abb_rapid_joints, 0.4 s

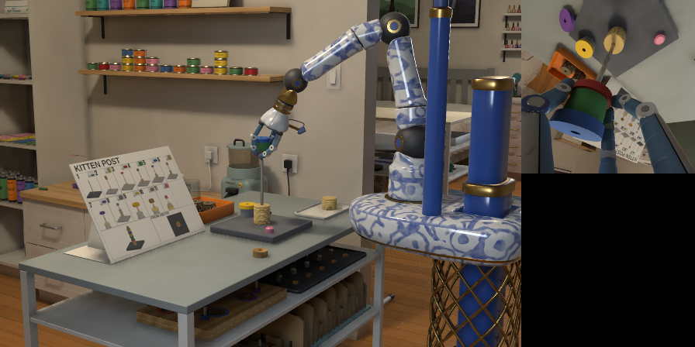R joints 34 11 59 119 -24 30 -65, 504 150 260, 43 12 -89, -27 96 0, 39, tips 0 -60 149, 9 6 147, -10 6 148. Torso joints 510. Base. Camera -749 2000 620, 55 -81 -19, -83 -56 0
MoveAbsJ [34.4,10.6,58.8,119.4,-24.1,30.2,-65.4], vmax, fine, tool0;
g_MoveTo 39.2;
Set_thumb [0.0,-59.7,149.4];
Set_index [8.9,6.4,147.4];
Set_middle [-10.5,6.1,147.7];
Set_torso [510.2];
Set_base [0.0,0.0,0.0];

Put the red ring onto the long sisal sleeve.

MoveAbsJ [32.4,11.6,57.0,120.4,-26.8,28.7,-62.9], vmax, fine, tool0;
g_MoveTo 24.6;
Set_thumb [0.0,-53.8,149.8];
Set_index [7.4,2.2,146.5];
Set_middle [-9.3,2.8,147.4];
Set_base [0.1,0.1,0.0];
